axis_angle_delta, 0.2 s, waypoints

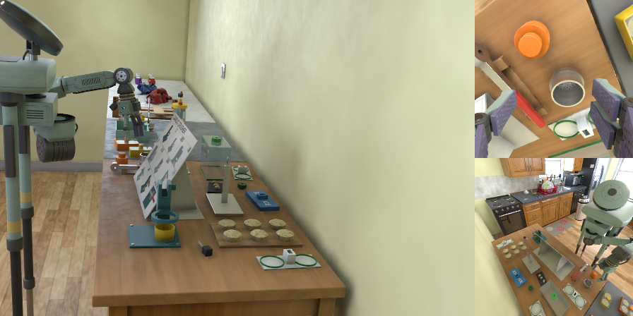R 511 237 130, 20 -12 -97, 53 85 0, 80. Base. Camera 388 -1893 669, 25 93 -27, 97 -23 9

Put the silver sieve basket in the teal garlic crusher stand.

position: 2.2 -0.3 -1.9; rotation: 0.44 0.62 -0.65 6.8
base: 0.0 0.0 0.0
